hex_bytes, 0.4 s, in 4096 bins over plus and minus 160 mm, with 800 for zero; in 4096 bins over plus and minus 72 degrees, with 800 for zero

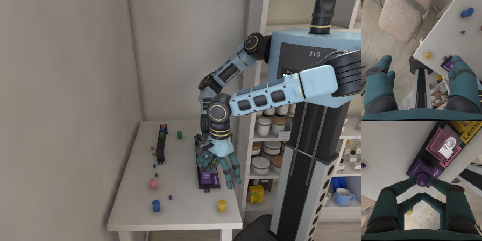R 92 652 813, 0 100 0, 82 0 57, 14, tips 18 -14 129, 19 16 130, -19 5 126, -19 -4 126. L 99 499 606, 0 100 0, -59 0 81, 112, tips 19 66 131, 19 -66 131, -19 -66 131, -19 66 131. Base. Camera 741, -2 46 89, 100 4 0

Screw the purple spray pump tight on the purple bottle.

83C7668027F97FECD0FFF7FE7EF8138008017F4800800800800800800800800800800800800000800800800800800800800800800800800800800800800
